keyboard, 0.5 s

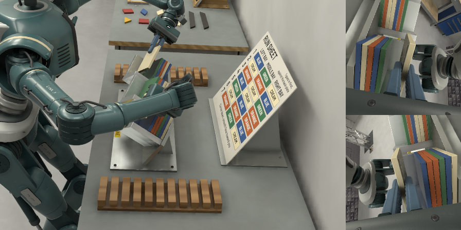R -15 770 1255, -42 59 69, 82 56 3, 9. L -20 775 1638, -37 58 -73, -82 -57 -3, 9. Base. Camera 982, 4 54 84, 100 -7 0

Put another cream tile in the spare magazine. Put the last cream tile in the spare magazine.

R> a6 f26 s1 x9 L> a5 f26 s1 x9
